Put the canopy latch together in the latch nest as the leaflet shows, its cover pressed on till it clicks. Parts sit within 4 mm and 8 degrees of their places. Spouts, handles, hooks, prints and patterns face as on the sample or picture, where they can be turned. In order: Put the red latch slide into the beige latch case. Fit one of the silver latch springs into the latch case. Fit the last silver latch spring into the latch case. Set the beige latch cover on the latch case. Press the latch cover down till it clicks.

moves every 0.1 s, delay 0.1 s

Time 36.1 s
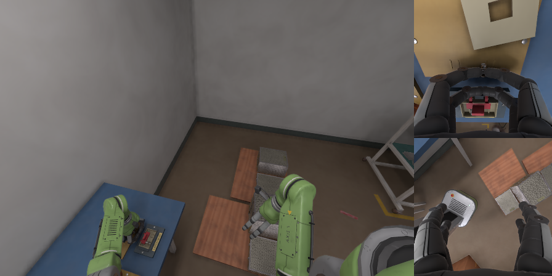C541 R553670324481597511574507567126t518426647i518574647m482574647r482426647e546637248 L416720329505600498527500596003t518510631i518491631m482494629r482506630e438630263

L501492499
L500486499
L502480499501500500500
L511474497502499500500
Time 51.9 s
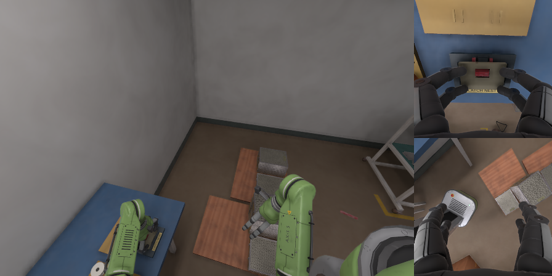C540 R553670325480597511574507567126t518426647i518574647m482574647r482426647e546637249 L432716324500600501525499597053t518534633i518465634m482465634r482534633e445632252

L499516497r500502502
L499515497t500502502i500501502
L499508497i500501503m500501503r500503503
L499501497
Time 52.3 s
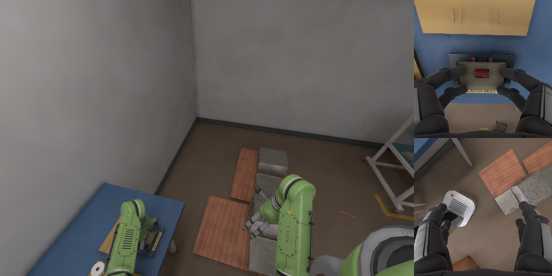C540 R552670325480597511574507567126t518426647i518574647m482574647r482426647e545637250 L431716325500600501525499597054t518534633i518464633m482464633r482534633e445632253

L499492497t500502502m500501503r500503503
L499486498i500500502
L500486499500500500500t500500501r500501500
Lt500499499i500500499m500500499r500499499
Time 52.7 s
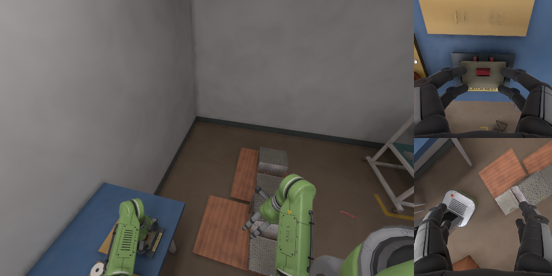C541 R553670324481597511574507567126t518426647i518574647m482574647r482426647e546637248 L432712323500600500525500597055t518536636i518465636m482465636r482537636e447630249

Lr500498499
hold
Lr500499499
hold
